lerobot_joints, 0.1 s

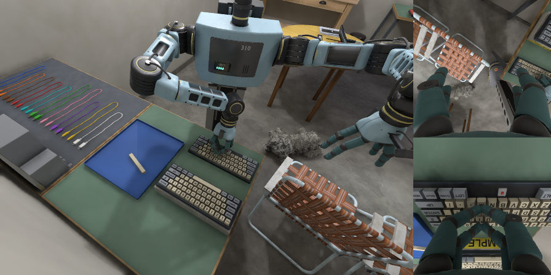R joints 91 13 -109 115 -110 82 -142, 360 -4 48, 24 -10 -97, 38 93 0, 0, tips 18 -7 131, 19 6 131, -19 5 130, -19 -7 130. L joints 120 58 -103 85 -75 103 -62, 496 341 298, 0 0 -100, 0 -100 0, 112, tips 19 66 131, 19 -66 131, -19 -66 131, -19 66 131. Torso joints 695. Base. Camera 834 -35 688, -64 -4 -77, -13 99 6
{"right_j1.pos": 90.6, "right_j2.pos": 12.8, "right_j3.pos": -109.1, "right_j4.pos": 114.9, "right_j5.pos": -110.0, "right_j6.pos": 81.5, "right_j7.pos": -142.1, "right_grip.pos": 0, "right_thumb_x.pos": 18.1, "right_thumb_y.pos": -7.3, "right_thumb_z.pos": 130.5, "right_index_x.pos": 18.6, "right_index_y.pos": 5.5, "right_index_z.pos": 130.9, "right_middle_x.pos": -18.6, "right_middle_y.pos": 4.6, "right_middle_z.pos": 130.4, "right_ring_x.pos": -18.6, "right_ring_y.pos": -7.0, "right_ring_z.pos": 130.3, "left_j1.pos": 119.9, "left_j2.pos": 57.6, "left_j3.pos": -103.2, "left_j4.pos": 85.5, "left_j5.pos": -75.1, "left_j6.pos": 103.4, "left_j7.pos": -62.2, "left_grip.pos": 100, "left_thumb_x.pos": 18.6, "left_thumb_y.pos": 66.1, "left_thumb_z.pos": 131.0, "left_index_x.pos": 18.6, "left_index_y.pos": -66.1, "left_index_z.pos": 131.0, "left_middle_x.pos": -18.6, "left_middle_y.pos": -66.1, "left_middle_z.pos": 131.0, "left_ring_x.pos": -18.6, "left_ring_y.pos": 66.1, "left_ring_z.pos": 131.0, "t1.pos": 694.9, "forward.pos": 0.0, "left.pos": 0.0, "turn_left.pos": 0.0}

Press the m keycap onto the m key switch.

{"right_j1.pos": 89.6, "right_j2.pos": 12.5, "right_j3.pos": -110.3, "right_j4.pos": 113.9, "right_j5.pos": -111.2, "right_j6.pos": 80.5, "right_j7.pos": -142.1, "right_grip.pos": 0, "right_thumb_x.pos": 18.2, "right_thumb_y.pos": -2.3, "right_thumb_z.pos": 128.5, "right_index_x.pos": 18.6, "right_index_y.pos": -2.9, "right_index_z.pos": 126.9, "right_middle_x.pos": -18.6, "right_middle_y.pos": -2.4, "right_middle_z.pos": 127.4, "right_ring_x.pos": -18.6, "right_ring_y.pos": 0.0, "right_ring_z.pos": 127.3, "left_j1.pos": 119.8, "left_j2.pos": 57.4, "left_j3.pos": -103.2, "left_j4.pos": 85.1, "left_j5.pos": -75.1, "left_j6.pos": 103.4, "left_j7.pos": -62.3, "left_grip.pos": 100, "left_thumb_x.pos": 18.6, "left_thumb_y.pos": 66.1, "left_thumb_z.pos": 131.0, "left_index_x.pos": 18.6, "left_index_y.pos": -66.1, "left_index_z.pos": 131.0, "left_middle_x.pos": -18.6, "left_middle_y.pos": -66.1, "left_middle_z.pos": 131.0, "left_ring_x.pos": -18.6, "left_ring_y.pos": 66.1, "left_ring_z.pos": 131.0, "t1.pos": 694.6, "forward.pos": 0.0, "left.pos": 0.0, "turn_left.pos": 0.0}
